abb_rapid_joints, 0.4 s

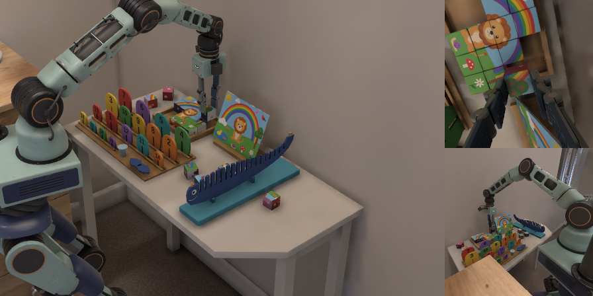R joints -7 56 21 69 -20 59 -72, 619 202 102, -1 1 -100, 98 22 0, 35. Torso joints 336. Base. Camera -292 -1671 1312, 38 74 -55, 89 -45 1
MoveAbsJ [-7.2,56.0,21.1,68.8,-20.0,58.9,-72.4], vmax, fine, tool0;
g_MoveTo 34.9;
Set_torso [336.0];
Set_base [0.0,0.0,0.0];

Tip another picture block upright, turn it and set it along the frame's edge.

MoveAbsJ [-7.7,57.2,20.7,68.4,-20.4,58.5,-72.4], vmax, fine, tool0;
g_MoveTo 25.0;
